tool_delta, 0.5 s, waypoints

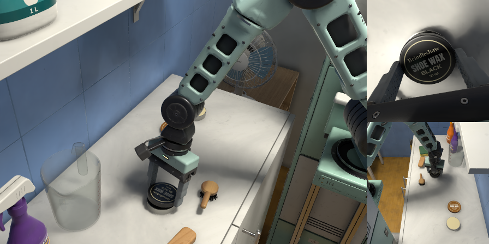R -1 690 619, -13 98 -16, -76 0 65, 75. Camera 725, 4 61 79, 100 -6 0

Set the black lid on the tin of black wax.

R505500504500498500485
